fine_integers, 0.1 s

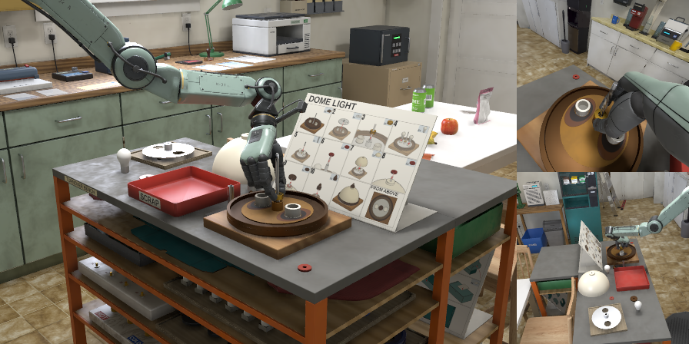R 651 -155 94, 22 -26 -94, -76 -66 0, 10, tips 20 34 148, 21 77 149, 8 51 86, -14 48 76. Base. Camera 147 -1456 606, 32 90 -31, 94 -34 -1
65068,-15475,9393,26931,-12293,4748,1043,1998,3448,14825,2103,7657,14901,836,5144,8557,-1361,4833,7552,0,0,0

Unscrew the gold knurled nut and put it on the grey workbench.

64989,-15553,9481,28081,-10101,4948,0,2087,4881,14471,2261,6521,14659,835,5148,8241,-1361,4833,7252,2,0,3
